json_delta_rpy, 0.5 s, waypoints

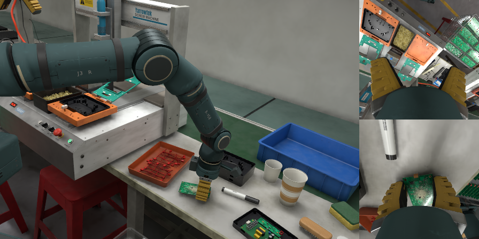R 430 -616 17, 0 7 -100, -100 -5 0, 51. L 549 71 462, 0 0 -100, 0 100 0, 87. Camera -369 -688 649, 88 18 -44, 25 -97 9

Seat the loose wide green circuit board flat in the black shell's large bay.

{"right": {"position": {"x": -0.3, "y": 1.1, "z": 7.8}, "rotation": {"roll": 0.0, "pitch": 0.0, "yaw": -0.5}, "grip": 0.50}, "left": {"position": {"x": 0.1, "y": 0.1, "z": 0.0}}}
